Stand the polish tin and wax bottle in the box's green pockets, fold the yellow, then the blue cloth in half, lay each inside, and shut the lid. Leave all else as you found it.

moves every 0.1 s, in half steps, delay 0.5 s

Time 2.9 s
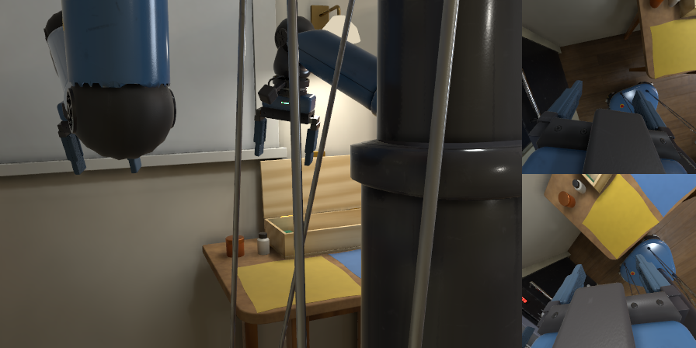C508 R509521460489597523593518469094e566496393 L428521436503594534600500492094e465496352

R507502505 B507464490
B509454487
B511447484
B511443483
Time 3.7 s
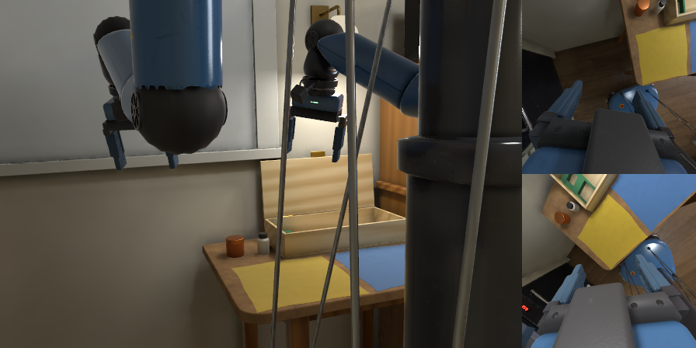C508 R527521471490597524592518465094e580496401 L446521450504594534599500488094e477496363

B509454486
B508463489
B505474492
B503486495
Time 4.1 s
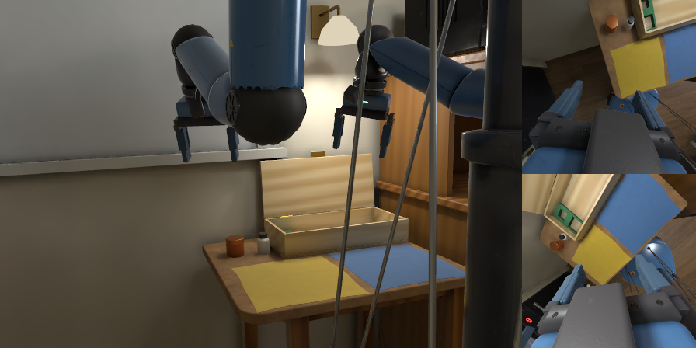C508 R556521487491597524590518460094e604496414 L474521471506594534599500483094e500496382

hold
hold
hold
hold
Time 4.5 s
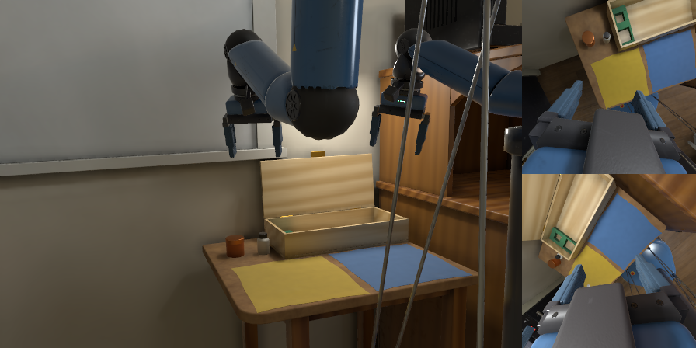C508 R578522498492597524588518457094e624496423 L496521485507594533598500479094e518496395

hold
hold
hold
hold
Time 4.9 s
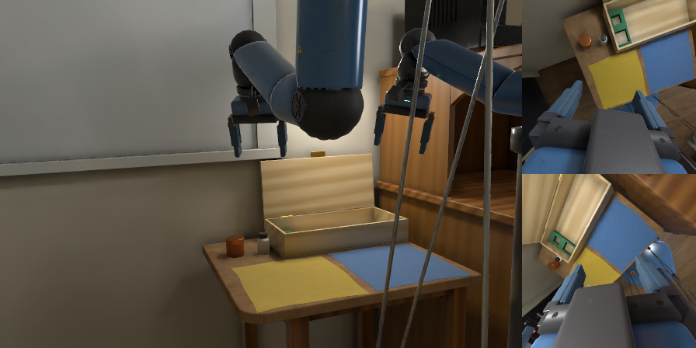C508 R579521498492597524588518456094e627496424 L497521485507594533598500479094e522496398

hold
E507500
E530502
E562504
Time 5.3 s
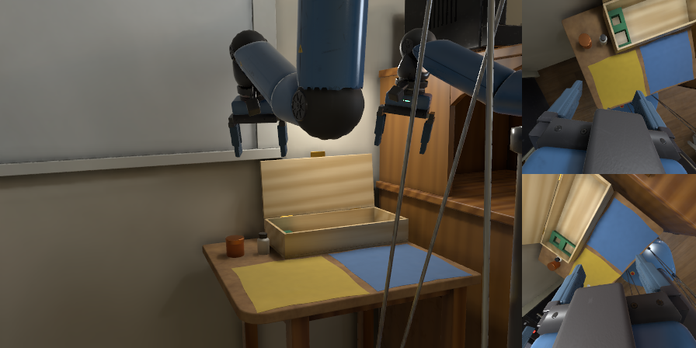C508 R580521498492597524588518456094e627496424 L498521486507594533598500479094e521496397

E591507
E606508
E602507
E579505
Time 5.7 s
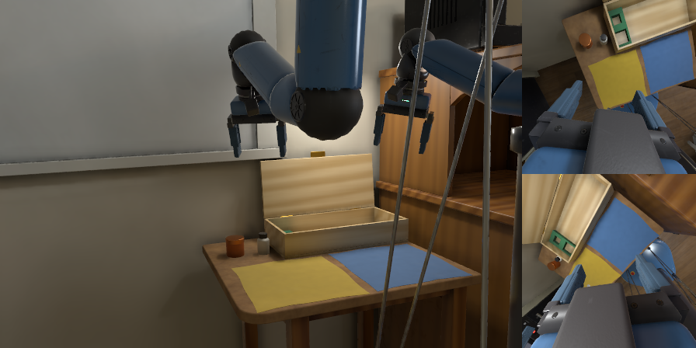C508 R579521498492597524588518456094e627496424 L497521485507594533598500479094e521496397

hold
hold
hold
hold
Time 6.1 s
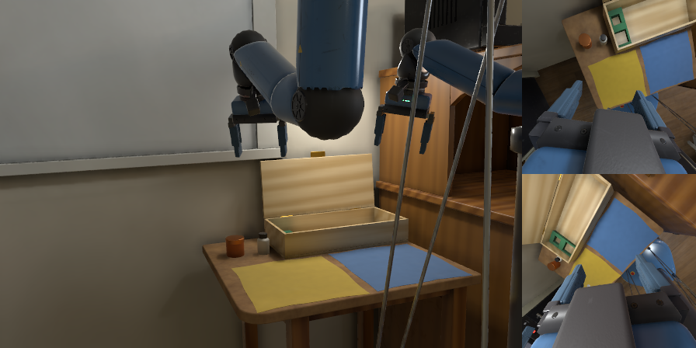C508 R580521498492597524588518456094e627496424 L497521486507594533598500479094e522496398

hold
hold
hold
R500502500 L500502500
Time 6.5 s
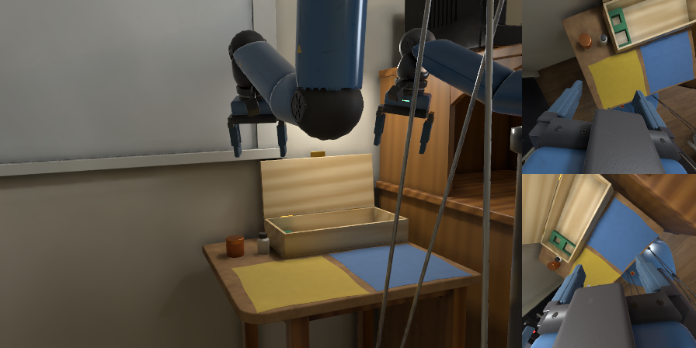C508 R580521498492597524588518456094e627496424 L497521485507594533598500479094e521496398

R500508500e500508500 L500508500e500508500
R500518500e500520500 L500518500e500520500
R500530500e500532500 L500530500e500532500
R500538500e500538500 L500538500e500538500
R500548500e503540497 L500548500e501540496
R500546500e503540497 L500546500e501540496
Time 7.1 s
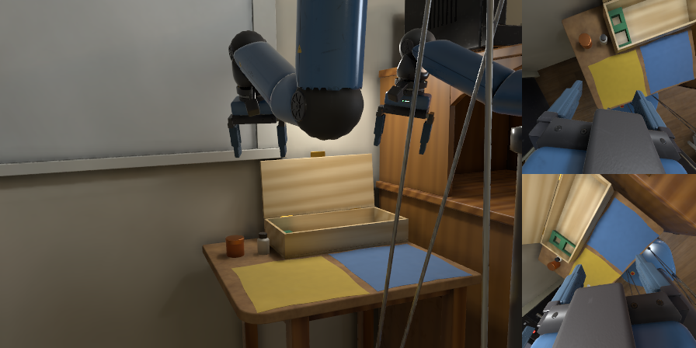C508 R580522498492597524588518456094e627496424 L497522485507594533598500479094e522496397

R500542500e501540498 L501542498e501540498
R500540500e501540498 L500540500e501540498
R501538498e500540500 L500538500e500540500
R501538498e500540500 L500538500e500540500
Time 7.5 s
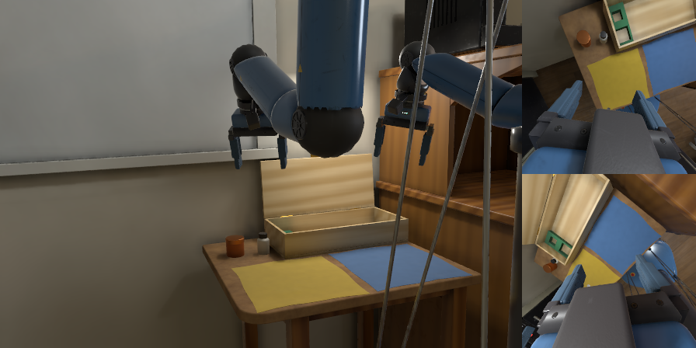C508 R580529498492597524588518456094e627502424 L497529486507594533598500479094e522502397

R500540500e500540500 L500540500e500540500
R500540500e500540500 L500540500e500540500
R500540500e500540500 L500540500e500540500
R500540500e500540500 L500540500e500540500
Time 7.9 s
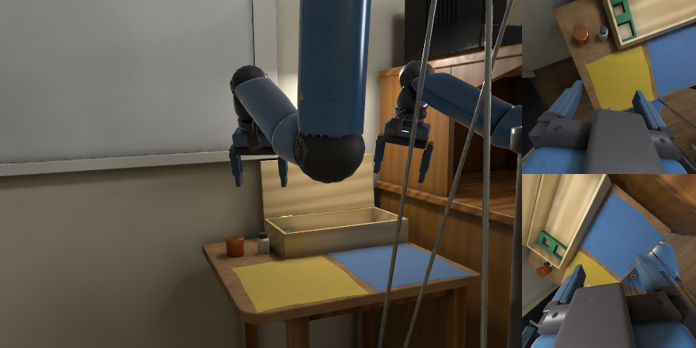C508 R580539498492597524588518456094e628511423 L497539485507594533598500479094e522511397

R500538500e500540500 L500538500e500540500
R500536500e500540500 L501536498e500540500
R500538500e500540500 L500538500e500540500
R500538500e500540500 L500538500e500540500
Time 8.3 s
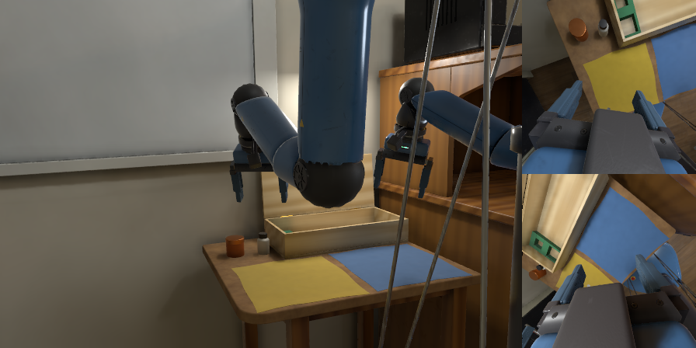C508 R580548498492597524588518456094e628520423 L497548485507594533598500479094e522520397

R500538500e500540500 L500538500e500540500
R500538500e500540500 L500538500e500540500
R500532500e499540502 L500532500e499540502
R500522500e497534503 L500520500e499534504
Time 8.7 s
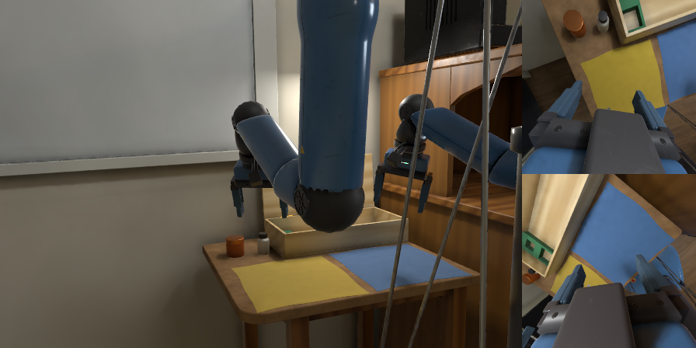C508 R580557498492597524588518456094e628529423 L497557485507594533598500479094e522529397

R500510500e497518503 L500510500e499518504
hold
hold
hold
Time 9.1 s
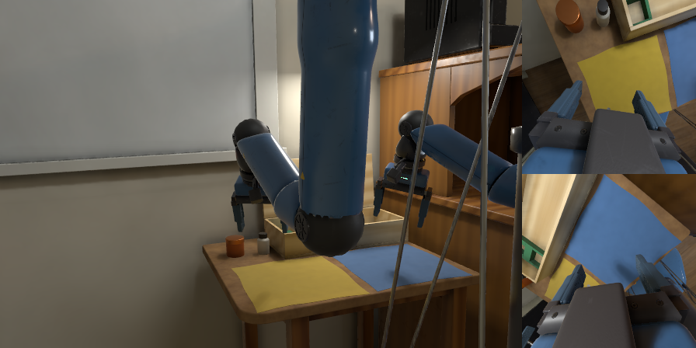C508 R580566498492597524588518456094e627538424 L497566485507594533598500479094e522538397

hold
L493504517500504500476
L482506536500506500500
L472510556500510500500
L465514571500512500500
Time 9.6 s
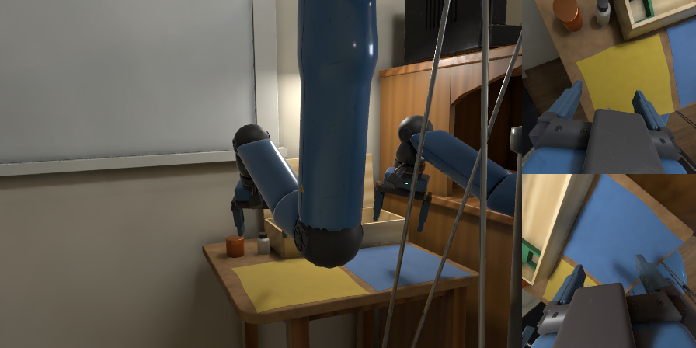C508 R580568498492597524588518456094e627543424 L497568485507594533598500479094e521543398

L461514578500514500500
L458514579502514501500
L458514579502514501500
L461512578500514500500
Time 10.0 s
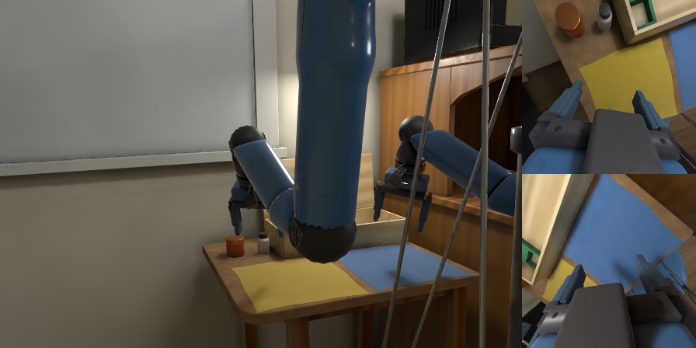C508 R580568498492597524588518456094e627543424 L494569491509594533597500475094e520542401

L464512575500514500500
L466512567502512501500
L474508550501508503500
L483504532501506503500
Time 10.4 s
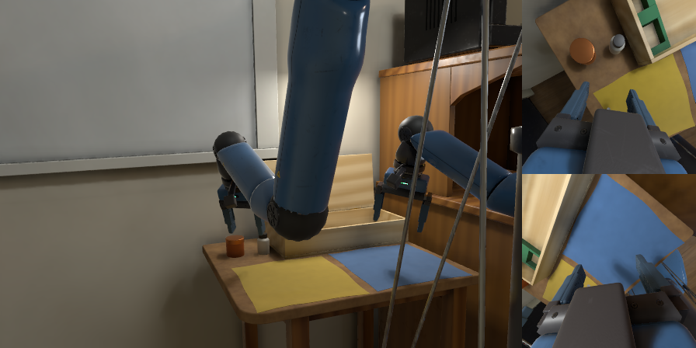C508 R580568498492597524588518456094e627543424 L486572508512594532594500465070e512539418

L493502515
L497500503
hold
hold
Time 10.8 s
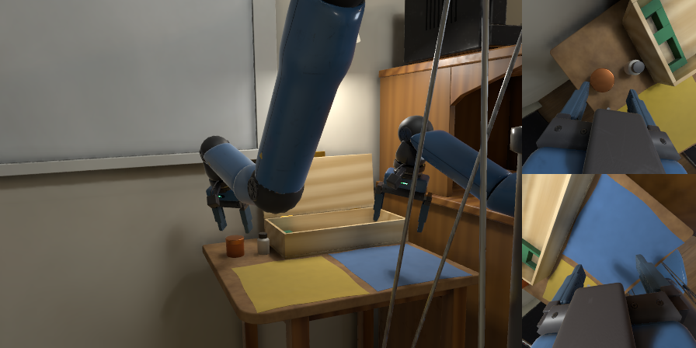C508 R580568498492597524588518456094e627543424 L478575524516594530590499455070e504531434

hold
hold
hold
L502514501
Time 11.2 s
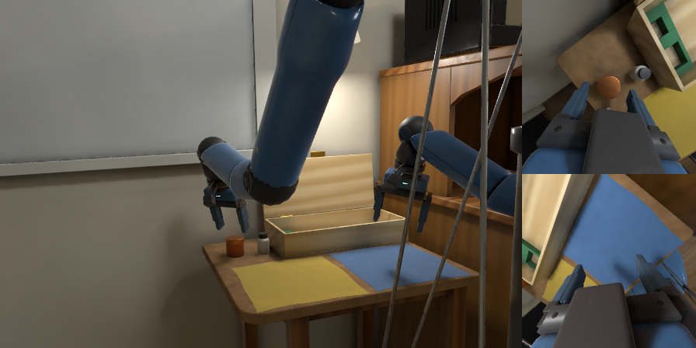C508 R580568498492597524588518456094e627543424 L476576527516594530589500454070e502528438

L503530503
L505538504
L505540506
L505534504
L503526503
L502514501
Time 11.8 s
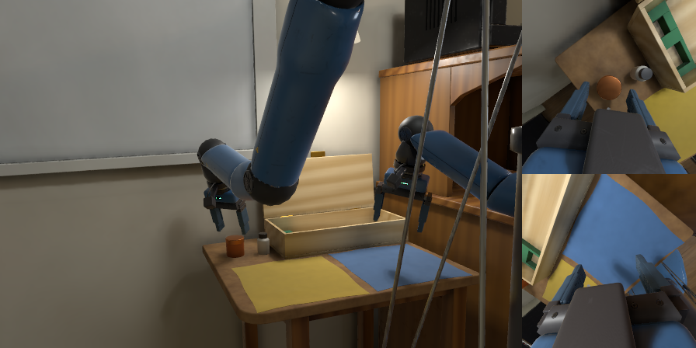C508 R580568498492597524588518456094e627543424 L476578528516594530589500454070e502528438

hold
L500498500
L500498500500500500460
L500500500500500500460
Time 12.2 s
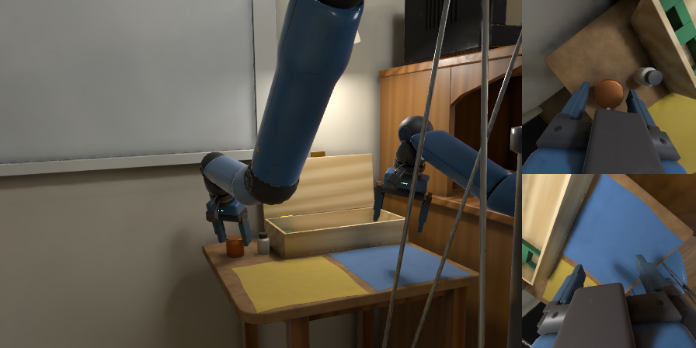C508 R580568498492597524588518456094e627543424 L477586529516594530589500454070e502528438

L500500500500500500460
hold
L500498500500500500460
L500498500500500500490
L500498500500500500490
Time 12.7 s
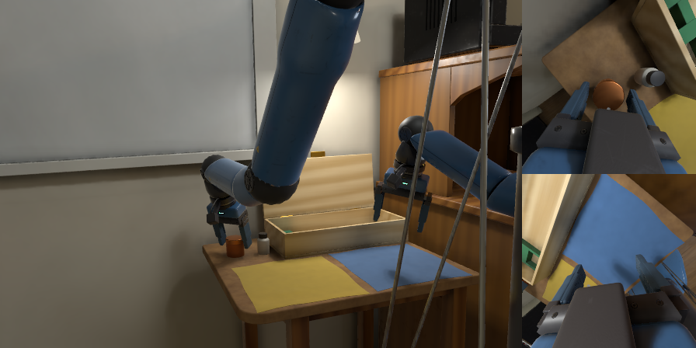C508 R580568498492597524588518456094e627543424 L478587529516594530589500454070e502528438

L500498500500500500490
hold
hold
hold
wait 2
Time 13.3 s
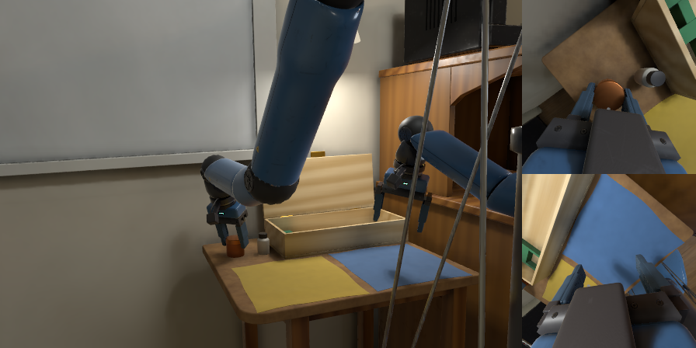C508 R580568498492597524588518456094e627543424 L478587529516594530589500454050e502528439

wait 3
L502498501
hold
L500498500
hold
L500494500
L500476500
L500454500
L501430498
L506416500500504500500
L525424502500514500500
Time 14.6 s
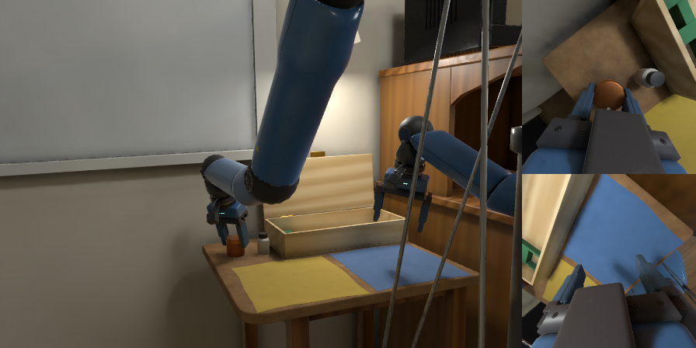C508 R580568498492597524588518456094e627543424 L478587529516594530589500454050e502527439

L545444504501524498500
L555470505499530497500
L561490507498534499500
L563498505500534500500
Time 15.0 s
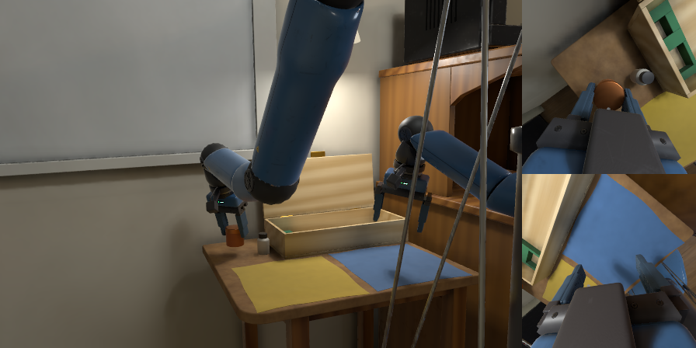C508 R580568498492597524588518456094e627543424 L478577529515594530589500454050e502528439

L561500505500534500500
L561500505500534500500
L561498505500534500500
L561498505501534498500
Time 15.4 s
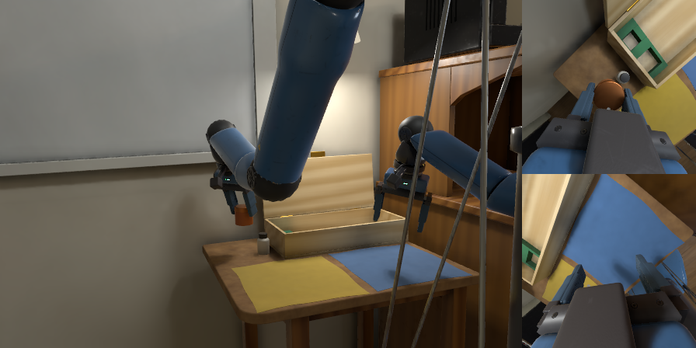C508 R580568498492597524588518456094e627543424 L486565529521594527580500440050e504526441

L561500505501534498500
L558504502500532500500
L552510502500528500500
L535528503500518500500
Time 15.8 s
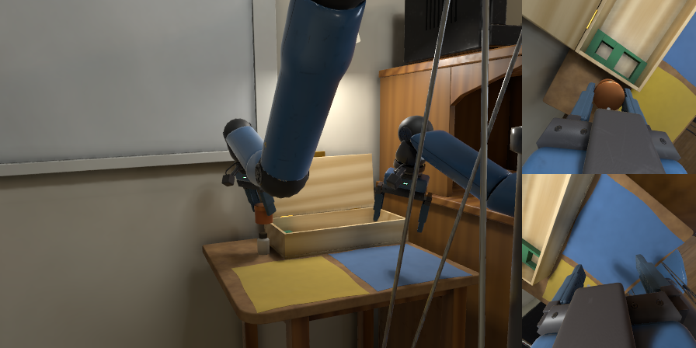C508 R580568498492597524588518456094e627543424 L500565531527594521561500421050e508526444

L516546501500508500500
L504548499
L500538500
L498520499502500501500
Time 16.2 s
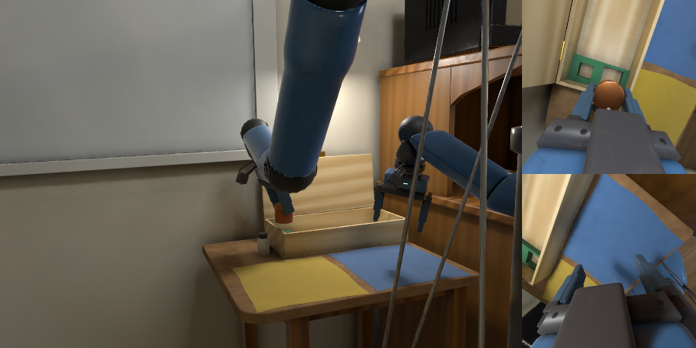C508 R580568498492597524588518456094e627543424 L514566532531594513539500408050e512524447

hold
hold
hold
hold
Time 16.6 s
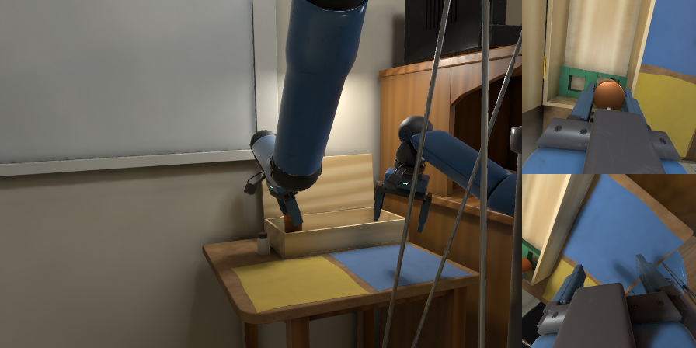C508 R580568498492597524588518456094e627543424 L519575532533594510530499405050e514524448

hold
hold
L498508499
L496520499
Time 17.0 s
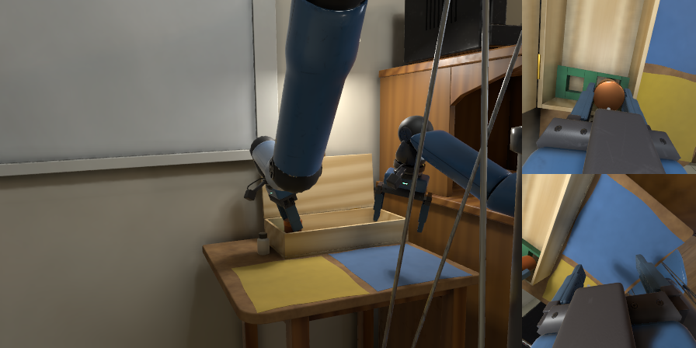C508 R580568498492597524588518456094e627543424 L519577532532594510530500405050e514524447

L498524499
L500524500
L501522498
L501518498
L500512500
hold
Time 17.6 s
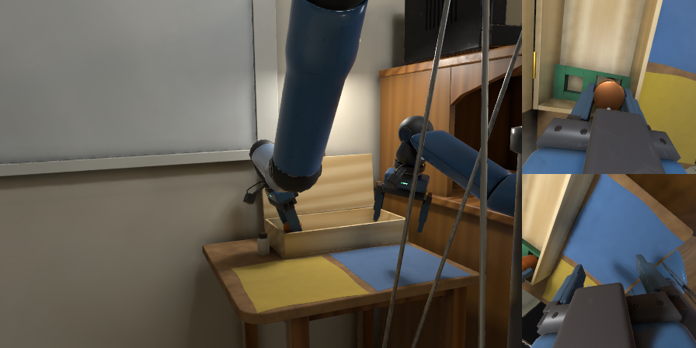C508 R580568498492597524588518456094e627543424 L518580532532594510530500405050e513524447

L500498500
hold
L501498498500500500510
L500498500500500500508
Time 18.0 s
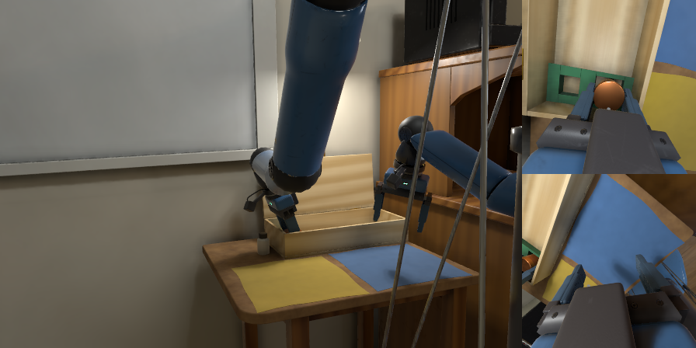C508 R580568498492597524588518456094e627543424 L518585532532594510530500405050e513524447

L500500500
hold
L501496498
L500474500
L498452499
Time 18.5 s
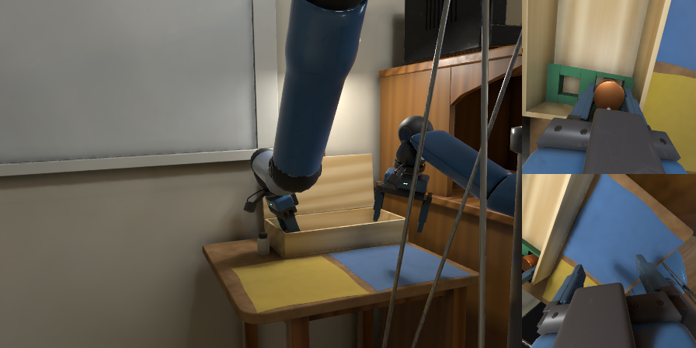C508 R580568498492597524588518456094e627543424 L518585532532594510530500405052e513524447

L490434499500494500500
L480430498500486500500
L466460495498476499500
L454498494499468497500
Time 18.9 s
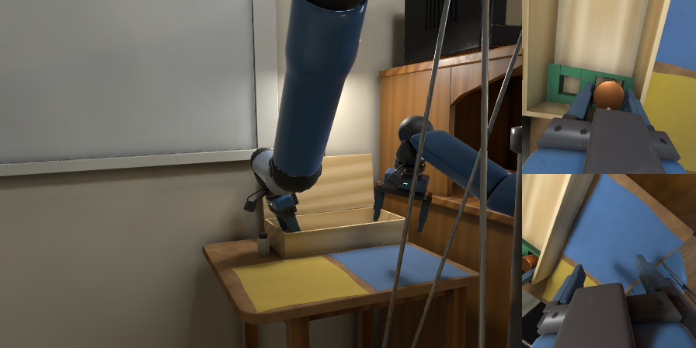C508 R580568498492597524588518456094e627543424 L518584532532594510530500405058e513524447

L447514496501464498500
L447514496500464500488
L449514494499466502500
L454514494500468500500
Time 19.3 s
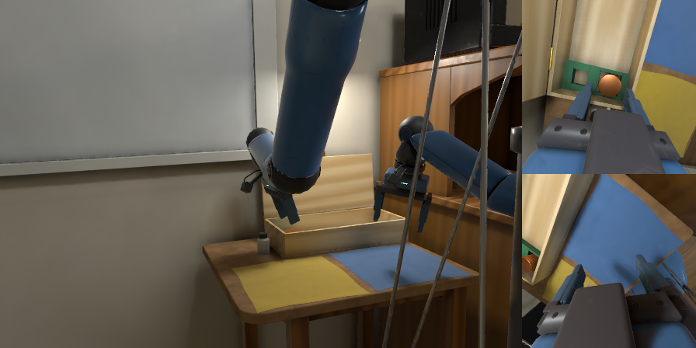C508 R580568498492597524588518456094e627543424 L515570532531594513537501407058e513525446

L463508497500476500500
L476506497500484500500
L490504499500492500500
hold
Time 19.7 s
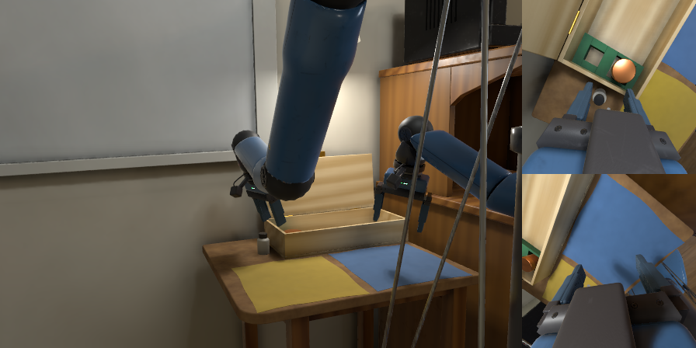C508 R580568498492597524588518456094e627543424 L503573530527594521561500421058e510527442

L500498500
hold
hold
hold
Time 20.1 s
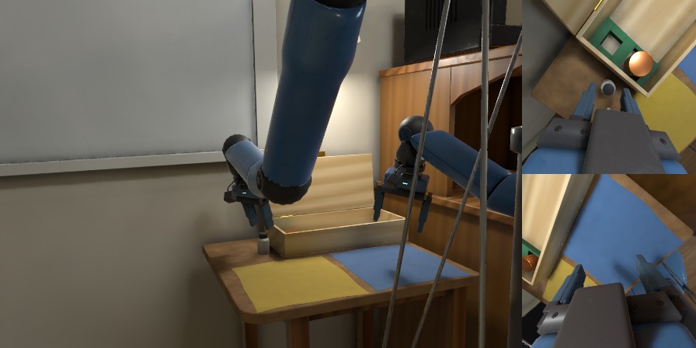C508 R580568498492597524588518456094e627543424 L496575530524594525573500432046e508528440

hold
L501500498500508500500
L501500498500516500500
L501498498500524500500
L501500498500530500500
L502514501500526500500
L504528501500518500500
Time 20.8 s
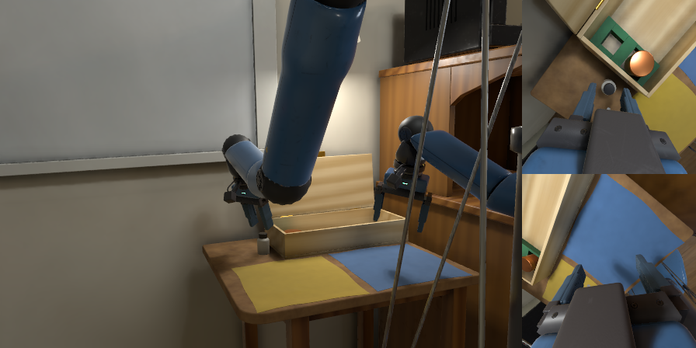C508 R580568498492597524588518456094e627543424 L496575530524594525573500432046e508528440

L506532502
L505530504
L504520501
L502506501
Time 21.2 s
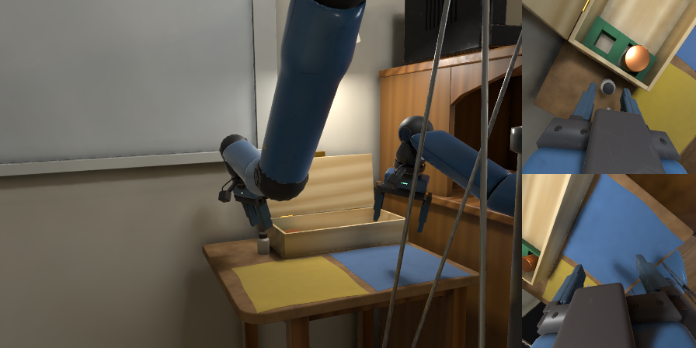C508 R580568498492597524588518456094e627543424 L496575529528594520560500420046e506526442

hold
L500498500500500500460
L500498500500500500460
L500500500500500500460
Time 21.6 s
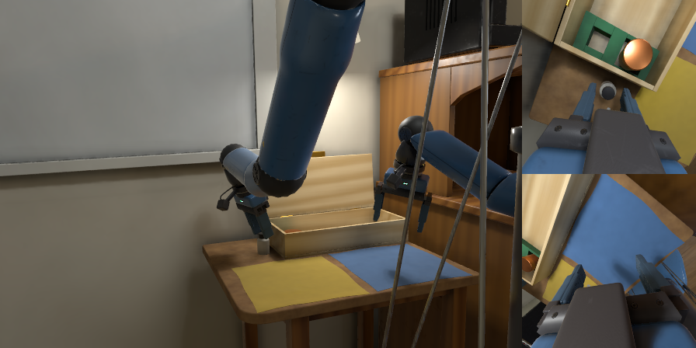C508 R580568498492597524588518456094e627543424 L497582530529594518554499416046e506525444

L500500500500500500460
L500500500500500500471
hold
hold
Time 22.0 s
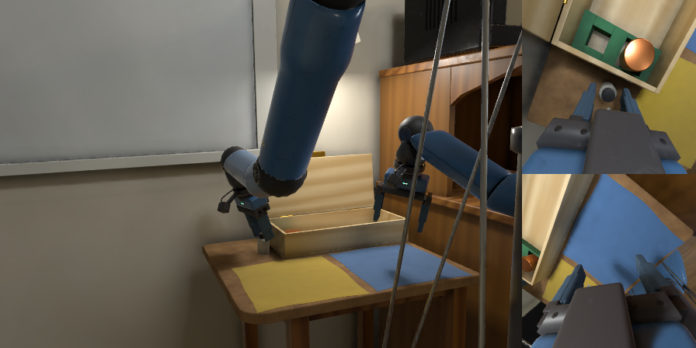C508 R580568498492597524588518456094e627543424 L498583530529594518554500416046e506525444

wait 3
L500476500
L500452500
L500428500
L502416501500498500500
L509424511500488500500
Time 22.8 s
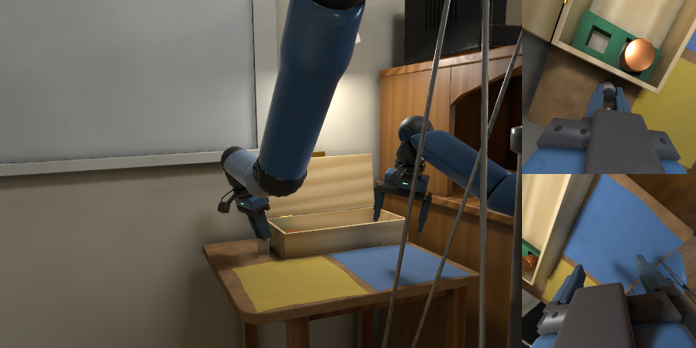C508 R580568498492597524588518456094e627543424 L497583530529594518554499416022e506525444

L518444523500476500500
L521470528500470500500
L522490530500468500500
L523498533500466500500
